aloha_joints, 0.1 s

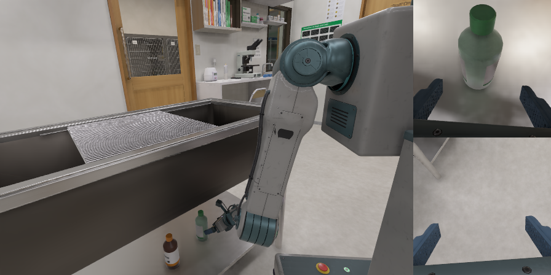R joints 42 11 74 34 -107 106, 719 -253 527, 15 41 -90, 98 -18 8, 110. L joints -14 14 71 -44 -42 94, 364 500 114, 39 62 -68, 84 -54 0, 100. Torso joints 538. Camera -457 402 867, 94 12 -32, 11 -99 -6
[-0.249, 0.244, 1.236, -0.770, -0.727, 1.635, 0.91, 0.739, 0.185, 1.289, 0.601, -1.864, 1.845, 1.00, 0.538]

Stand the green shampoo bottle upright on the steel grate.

[-0.137, 0.293, 1.031, -0.778, -0.624, 1.688, 0.91, 0.738, 0.185, 1.290, 0.601, -1.865, 1.846, 1.00, 0.539]
